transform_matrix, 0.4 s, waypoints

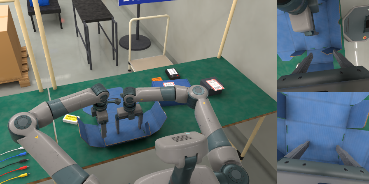R 597 40 15, 0 0 -100, 7 -100 0, 119. L 554 198 110, 9 0 -100, -99 -7 -9, 90. Base. Camera -318 268 1077, 74 -22 -64, -25 -97 4
right matrix: 0.998 0.070 0.004 0.597 0.070 -0.998 0.000 0.040 0.004 0.000 -1.000 0.015; gripper: 0.119
left matrix: 0.074 -0.993 0.088 0.554 -0.997 -0.074 0.002 0.198 0.004 -0.088 -0.996 0.110; gripper: 0.090
base: 0.000 0.000 0.000

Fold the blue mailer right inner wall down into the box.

right matrix: 0.998 0.070 0.001 0.597 0.070 -0.997 -0.009 0.040 0.000 0.009 -1.000 0.001; gripper: 0.120
left matrix: 0.074 -0.991 0.115 0.615 -0.997 -0.073 0.007 0.202 0.001 -0.115 -0.993 0.102; gripper: 0.095
